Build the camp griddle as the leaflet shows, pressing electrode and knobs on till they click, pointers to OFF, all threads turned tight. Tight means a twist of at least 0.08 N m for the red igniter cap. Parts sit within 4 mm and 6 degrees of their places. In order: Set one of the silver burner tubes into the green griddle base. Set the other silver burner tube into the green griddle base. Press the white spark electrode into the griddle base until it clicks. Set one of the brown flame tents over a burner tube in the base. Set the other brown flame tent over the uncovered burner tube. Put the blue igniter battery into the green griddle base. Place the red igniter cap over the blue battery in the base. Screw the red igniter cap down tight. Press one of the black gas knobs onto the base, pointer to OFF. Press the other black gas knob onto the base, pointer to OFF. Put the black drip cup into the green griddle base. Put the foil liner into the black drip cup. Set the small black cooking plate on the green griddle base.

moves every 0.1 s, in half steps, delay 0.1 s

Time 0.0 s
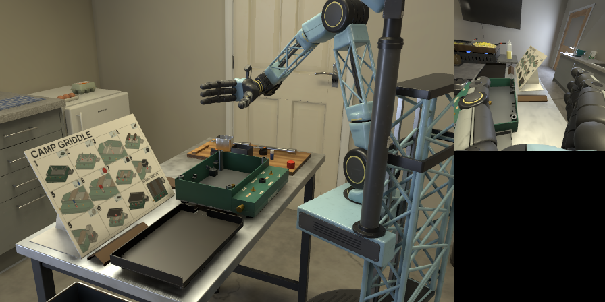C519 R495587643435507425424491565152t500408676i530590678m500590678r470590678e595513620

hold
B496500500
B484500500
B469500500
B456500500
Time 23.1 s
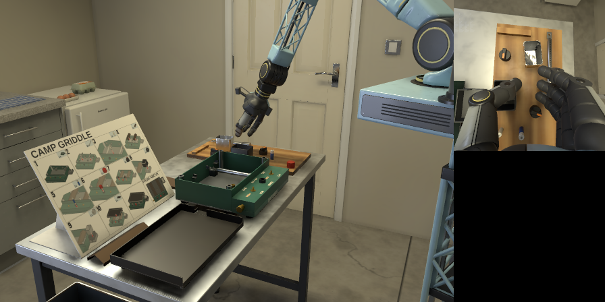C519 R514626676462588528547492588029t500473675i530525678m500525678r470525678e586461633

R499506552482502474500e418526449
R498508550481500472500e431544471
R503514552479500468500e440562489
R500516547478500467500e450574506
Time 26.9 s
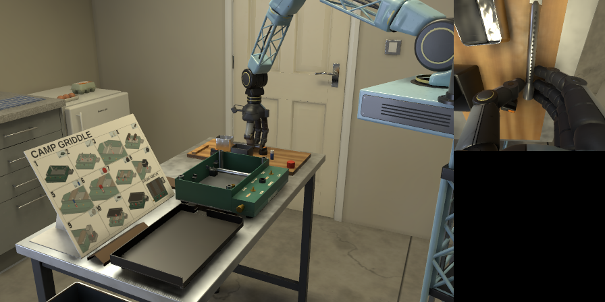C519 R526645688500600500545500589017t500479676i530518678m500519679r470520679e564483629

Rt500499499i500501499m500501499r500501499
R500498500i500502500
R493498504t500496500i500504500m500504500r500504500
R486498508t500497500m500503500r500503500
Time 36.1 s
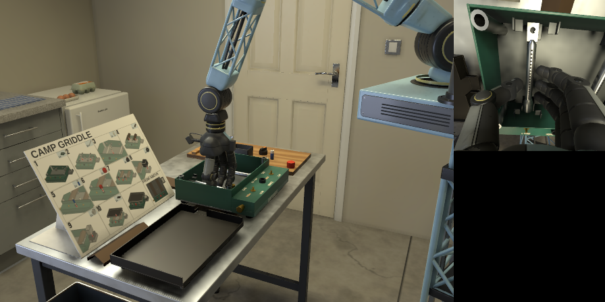C519 R489640570500600500544500590023t500476676i530522678m500522678r470522678e538467551

hold
R500500500t500501500i500498500m500499500r500499500
Rt500504500i500495500m500496500r500496500
hold
Rt500504500i500495500m500496500r500496500
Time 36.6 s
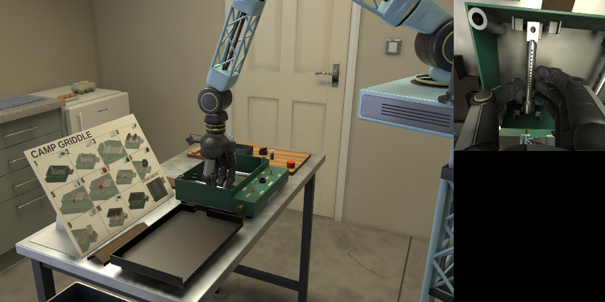C519 R489640570500600500544500590021t500476676i530520678m500521678r470521678e537467551

Rt500504500m500496500r500496500
Rt500501500i500499500m500501500r500500501
Rt500506498i500497499m500498499r500498499
Rt500511496i500494498m500496499r500495498
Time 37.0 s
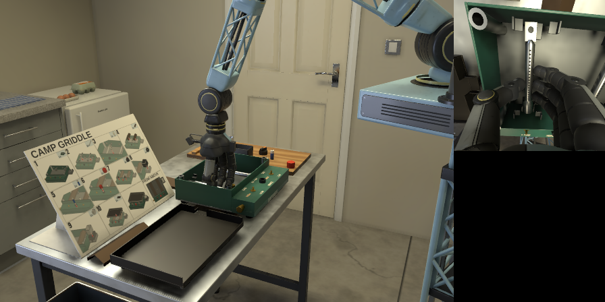C519 R489640570500600500544500590014t500480676i530516678m500517678r470517678e537467551

Rt500513495i500493497m500494498r500493497
Ri500493497
Rt500512495i500492497m500494498r500492497
hold
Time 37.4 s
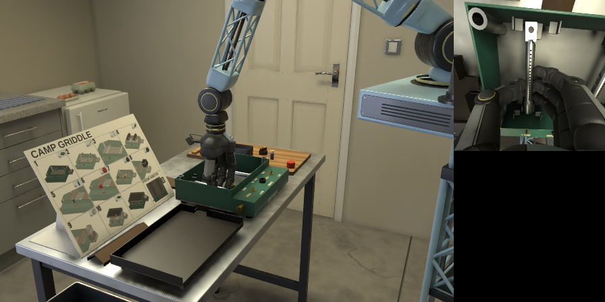C519 R489640570500600500544500590011t500482675i530516678m500516677r470516678e537467551

Rm500494498
hold
R503498501500504500500
R504496502500508500500
R504496502
R501498502500502500500
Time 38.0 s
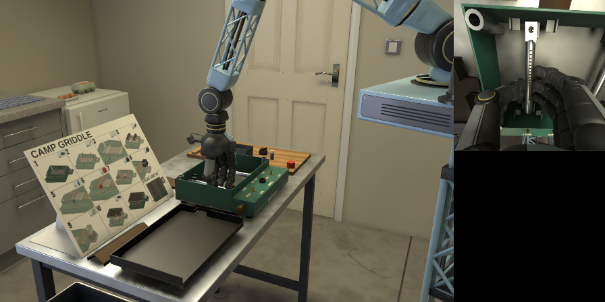C519 R489640570500600500547500588010t500482675i530515678m500516677r470516677e537467550

R501500502
R500502500498500497500
R500504500497500495500
R499506503496500493500
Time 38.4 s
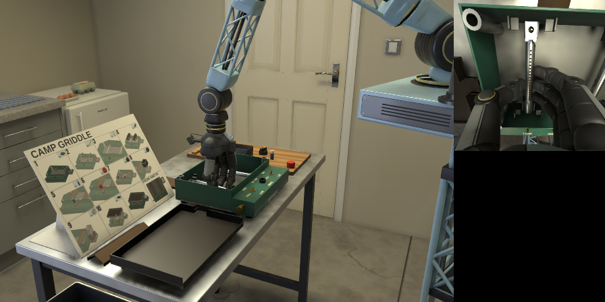C519 R490640570501600499547500588010t500482675i530515678m500516677r470516677e537467551

R499506503497500495500
R498504501498500497500
hold
hold
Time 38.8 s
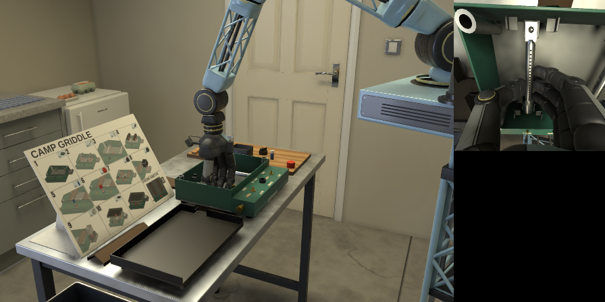C519 R489641570505600497547500588010t500482675i530515678m500516677r470516677e536470552

hold
Rt500506498i500496499m500497499r500497499
R500498500t500500501i500499500m500499500r500499500
Rt500499500i500501500m500501500r500501500
hold
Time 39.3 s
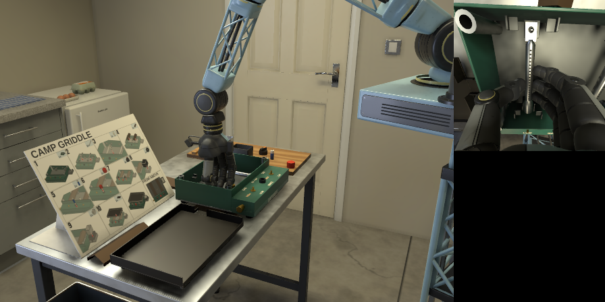C519 R489641570505600497547500588012t500481676i530516678m500516677r470516677e536470552

R501498502t500500499i500501500m500502500r500501500
R501496502t500499499i500502500r500502500
R500492500t500496500i500503500m500503500r500504500
R500486500t500497500i500504500
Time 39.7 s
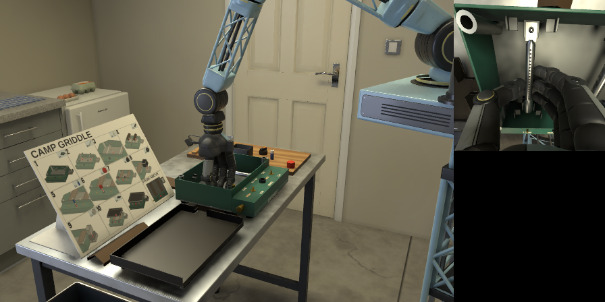C519 R489641570505600497547500588015t500480675i530518678m500518677r470518677e536469552

R500476500t500497500i500504500m500503500r500503500
R501468502
R500468500t500498501m500502501r500502501
R502474499
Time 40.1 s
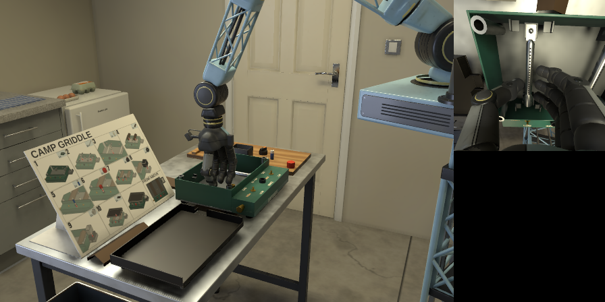C519 R489635570504600497547500588021t500477675i530522678m500521677r470521677e538466551

R500484500
hold
hold
hold
R502494499
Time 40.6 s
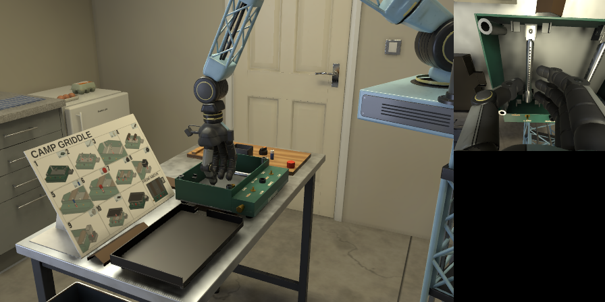C519 R489633570505600497547500588023t500476676i530522678m500522678r470522678e540463551

R503484501
R505470504502502508500
R507458508504502519500
R513454513507502531500
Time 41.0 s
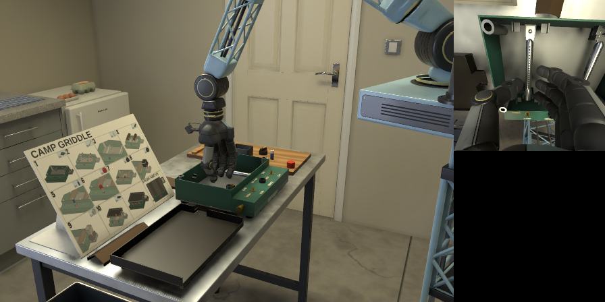C519 R490630570503600498548500588023t500476676i530522678m500522678r470522678e542460550

R520458521509504542500
R521470523509506542500
R520482521508504537500
R515490517506504534500e528486586
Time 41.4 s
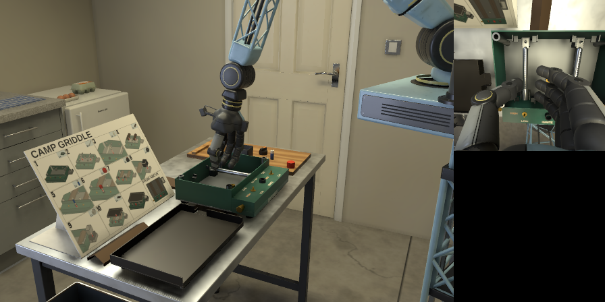C519 R492621574476597505549508587023t500476676i530522678m500522678r470522678e552447560

R515492517505504536500e518498578
R516496519506504541500
R516502516506502541500
R513506513505502532500
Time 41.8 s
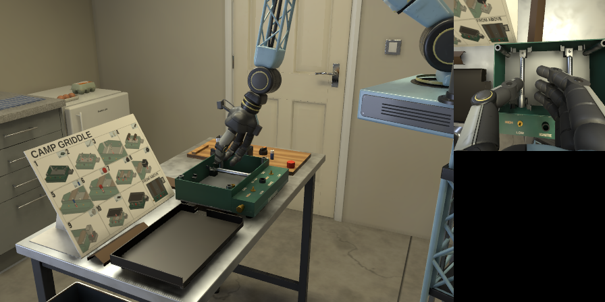C519 R495619578452587511548516586023t500476676i530522678m500522678r470522678e557447576

R508506509503502521500
R505504504501502513500
hold
hold
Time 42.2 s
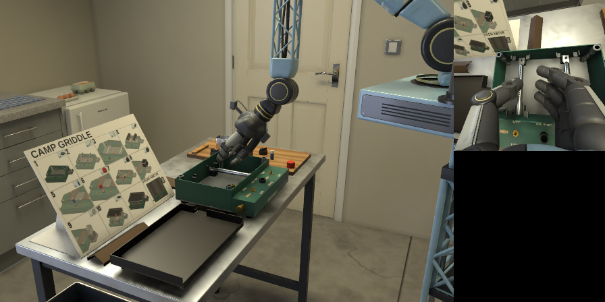C519 R497619580438577515547521586023t500476676i530522678m500522678r470522678e555452584

hold
Rt500499500i500501500m500501500r500501500
Rt500490504i500515504m500510503r500515504
Rt500468507i500547505m500532506r500547505
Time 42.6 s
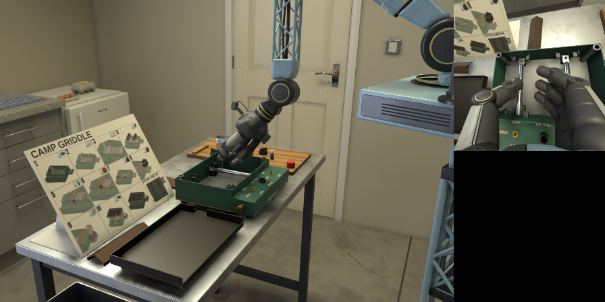C519 R497620581437577515546522586023t500476676i530522678m500522678r470522678e555453585

Rt500446504i500577493m500552503r500577493
Rt500442497i500583478m500556497r500583477
Rt500457493i500559475m500541493r500559475
Rt500475493
